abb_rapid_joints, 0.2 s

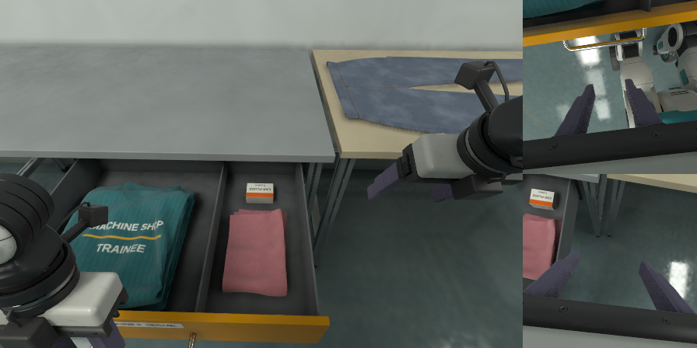R joints 94 66 -85 132 -105 86 68, 435 -249 273, 41 0 -91, -2 -100 -1, 102. L joints 78 65 -86 144 96 -93 79, 206 222 183, -26 0 -97, -2 -100 0, 52. Torso joints 286. Base. Head 0 46. Camera 151 0 612, 70 0 -72, 0 -100 0
T_ROB_R: MoveAbsJ [94.1,65.7,-84.6,132.2,-104.7,86.2,68.0], vmax, fine, tool0;
T_ROB_R: g_MoveTo 101.9;
T_ROB_L: MoveAbsJ [78.2,64.6,-86.3,144.1,96.2,-92.8,78.6], vmax, fine, tool0;
T_ROB_L: g_MoveTo 51.7;
Set_torso [286.1];
Set_base [0.0,0.0,0.0];
Set_head [0.1,45.7];

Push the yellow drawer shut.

T_ROB_R: MoveAbsJ [95.6,72.5,-82.4,133.2,-99.8,87.8,61.8], vmax, fine, tool0;
T_ROB_L: MoveAbsJ [78.2,64.6,-86.3,144.1,96.1,-92.9,78.7], vmax, fine, tool0;
Set_head [0.0,45.7];
